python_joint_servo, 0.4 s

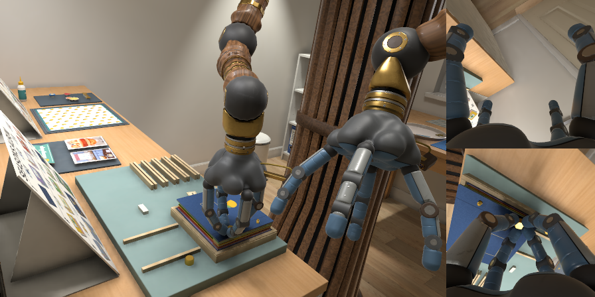R joints -18 32 -44 63 22 -88 72, 563 206 93, -1 0 -100, 96 -26 -1, 13, tips 0 -18 180, 15 2 178, 3 14 178, -16 5 178. L joints 75 85 -135 123 20 -60 11, 555 456 243, 47 22 -85, -36 93 4, 195, tips 0 110 179, 110 0 179, 0 -110 179, -110 0 179. Torso joints 620. Base. Camera 979 675 531, -58 -72 -38, -80 59 10
right.servo_j([-0.319, 0.558, -0.763, 1.104, 0.378, -1.530, 1.251])
right.gripper.move(0.013)
right.move_thumb(0.000, -0.018, 0.180)
right.move_index(0.015, 0.002, 0.178)
right.move_middle(0.003, 0.014, 0.178)
right.move_ring(-0.016, 0.005, 0.178)
left.servo_j([1.310, 1.489, -2.360, 2.152, 0.348, -1.050, 0.185])
left.gripper.move(0.195)
left.move_thumb(0.000, 0.110, 0.179)
left.move_index(0.110, 0.000, 0.179)
left.move_middle(0.000, -0.110, 0.179)
left.move_ring(-0.110, 0.000, 0.179)
torso.move(0.620)
base.move(0.000, 0.000, 0.000)

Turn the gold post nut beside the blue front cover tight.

right.servo_j([-0.391, 0.522, -0.619, 1.113, 0.290, -1.548, 2.013])
right.gripper.move(0.000)
right.move_thumb(0.000, -0.004, 0.172)
right.move_index(0.002, -0.001, 0.171)
right.move_middle(-0.003, 0.002, 0.172)
right.move_ring(-0.001, -0.007, 0.169)
left.servo_j([1.310, 1.492, -2.359, 2.153, 0.351, -1.048, 0.184])
left.move_thumb(0.000, 0.111, 0.179)
left.move_middle(0.000, -0.109, 0.179)
torso.move(0.618)
